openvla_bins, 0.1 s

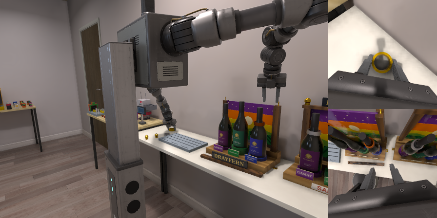R 495 -45 925, 21 86 47, 86 7 -51, 41. L 72 180 1807, 23 69 69, 94 3 -35, 52. Base. Camera 542, -4 -98 -19

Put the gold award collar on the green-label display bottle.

128 128 128 128 128 128 95 128 123 127 128 128 128 110 128 128 128
